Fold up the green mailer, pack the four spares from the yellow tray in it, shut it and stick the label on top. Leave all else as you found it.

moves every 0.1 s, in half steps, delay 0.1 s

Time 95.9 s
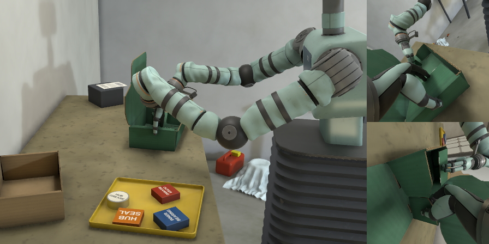C519 R474621614441580511481500402000t511532604i518542605m504541603e565593667 L479616566500600501485501401057t512497604i518427605m503427605e533597511

L500518492i500505500
R502502496 L500518492i500505500m500505500
R500500496 L500516490t500492500m500502500
L500514490
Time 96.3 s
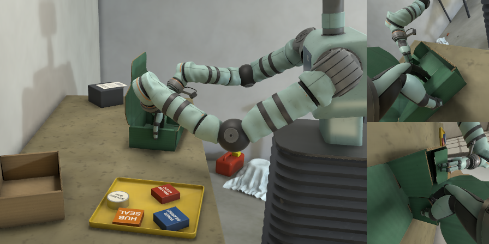C519 R474621614441580511481500402000t511532604i518542605m504541603e565592667 L479620564500600500486501401051t513496604i518433605m503432605e535599510

L500514492t500491500i500504500m500502500
L500512492t500493500i500505500m500503500
L500512492t500494500i500505500m500504500
L500510492t500494499i500505499m500504500
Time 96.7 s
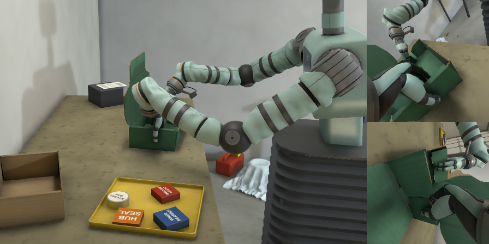C519 R474621614441580511481500402000t511532604i518542605m504541603e565592667 L479623563500600501486501401040t513488604i518436605m503434605e535599510

L502508492t500495499i500505499m500504500
L502508490t500494499i500506499m500504500
L500506490t501494500i500506500m500504500
L500502492t501493499i500506499
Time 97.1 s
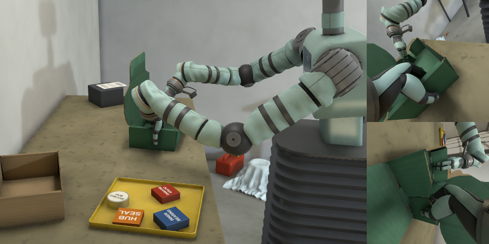C519 R474621614441580511481500402000t511532604i518542605m504541603e565592667 L479625562500600500486501401030t513483604i518441605m503439605e536600509

L500500492t500493499i500507499m500504499
L500500492t500492498i500508498m500504499
L500498492t500492498i500509498m500504499
L500498492t500492498i499509498m500504499
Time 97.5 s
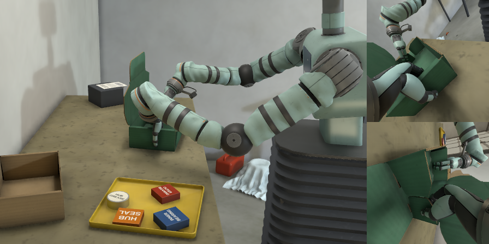C519 R474621614441580511482500402000t511532604i518542605m504541603e565592667 L479625560500600500486500401020t513477603i518445604m503444604e536600508

L502496494t501491498i499509498m500504499
Lt501490498i499509497m500504499
Lt501489497i500510497m500504499
L502494498508500500500t501488497i500511497m500504500
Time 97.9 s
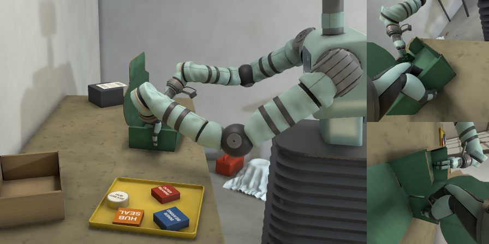C519 R474621614442580511482500402000t511532604i518541605m504541603e565592667 L479625559500600500486500401015t513475603i517448604m503447604e536600508

L500492498516500498500t501487496i500511496m501504499
L500492496518500497500t501485496i499512496m501505499
L502494496516500498500t501483495i499513495m500506498
L502496498510500498500t502483494i499514495m500507498
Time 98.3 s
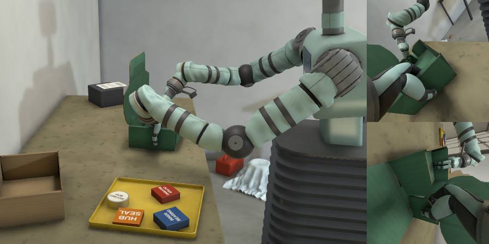C519 R474621614441580511482500402000t511532604i518541605m504541603e565592667 L478625559501600509486509401013t513474603i517449604m504448604e537601507

Lt502482493i500516494m500508497
L502496502492500502500t502481493
L502496504484500502500t502480492i500517493
L502496502488500502500
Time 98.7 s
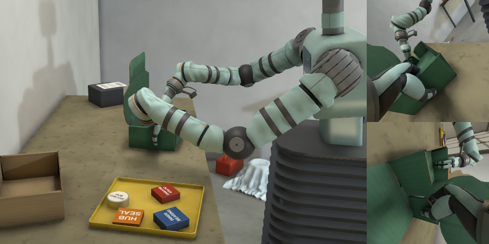C519 R474621614442580511482500402000t511532604i518541605m504541603e565592667 L479625559501600509486509401011t513473603i518450605m503449605e537601507

Lt502477491m500508497
Lt502476490i497517492m500508496
hold
Lt503474489i498518492m501508496
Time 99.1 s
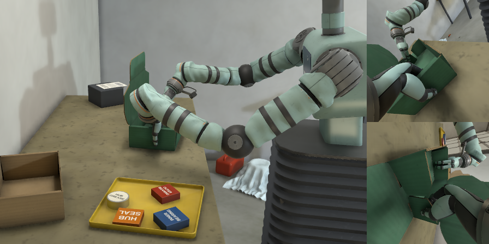C519 R474621614441580511482500402000t511532604i518541605m504541603e565592667 L479625559501600505486506401011t513474604i518451605m503450605e536601507

Lt504473488i501519492
Lt503474487i501517492m501507497
Lt503473487i501518492m500508497
Rt502532482i497476486m500491495 L502498502502500500500t504472486i501518491
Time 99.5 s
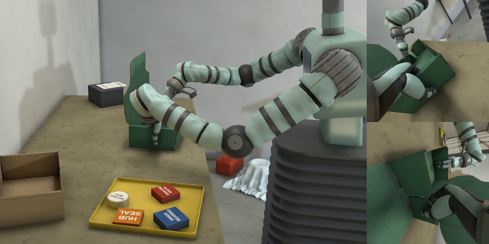C519 R474621614441580511481500402000t511532604i518541605m504541603e565592667 L479625559501600505486505401004t513470603i516455604m504454603e536601507

L502498500508500498500t504471485i500519490
L500496498514500498500t504469484m501508496
Rm498493496 L500494498514500498500
hold
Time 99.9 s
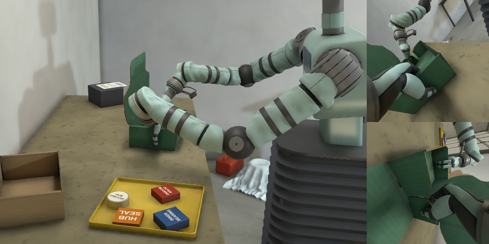C519 R474621614442580511481500402000t511532604i518541605m505541603e565592667 L479625559502599513486513402003t513470603i517455604m504454604e537602506

L502496502496500502500
Rm502490494 L502496504486500502500e494494512
L502496504486500502500
hold
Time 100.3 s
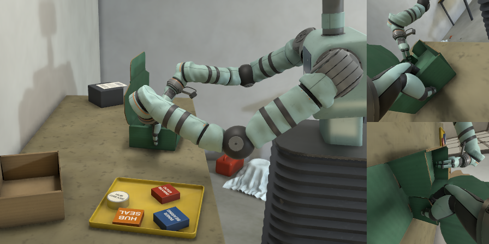C519 R474621614442580511481500402000t511532604i517542605m503541603e565592667 L479625559501600506486506401003t514470603i517455604m504454604e537601507

L502496502498500500500
hold
hold
L502504502494500500500
L502512502490500502500
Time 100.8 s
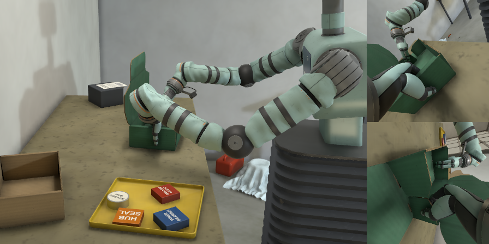C519 R474621614442580511481500402000t511532604i517542605m504541603e565592667 L479625559501600505486506401003t514470603i517455604m504454604e537601508

L502514502492500502500
L502516502
L500520500
L500522500
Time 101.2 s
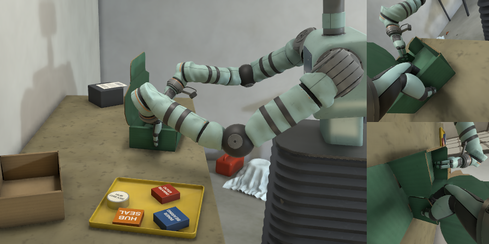C519 R474621614441580511482500402000t511532604i517541605m504541603e565592667 L479626559499600500486500401003t514471603i517455604m504455603e536601508

L502522500
hold
hold
L500524500
L500528500
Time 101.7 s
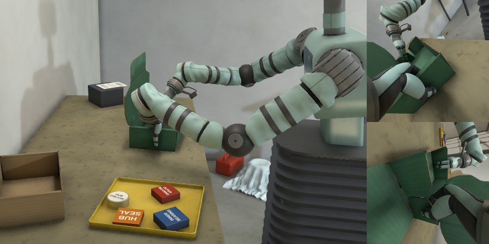C519 R474621614441580511482500402000t511532604i517541605m504541603e565593667 L479626559499600500486500401003t514471603i517456604m504455602e536601508

L502530500
hold
hold
hold
